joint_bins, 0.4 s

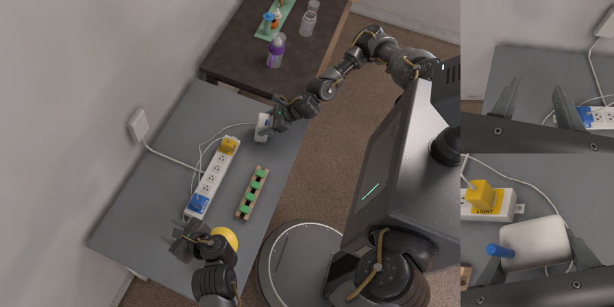R joints 37 59 -83 120 -4 -51 -102, 468 -274 81, 64 18 -75, 27 -96 0, 70. L joints 44 57 -63 124 -27 -56 -85, 563 275 226, 80 -14 -58, -18 -98 0, 45. Torso joints 832. Base. Camera 330 472 1176, 16 -46 -87, -92 -40 4

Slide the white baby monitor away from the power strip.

126 126 128 128 130 123 130 147 128 128 128 128 128 128 128 105 128 128 128 128
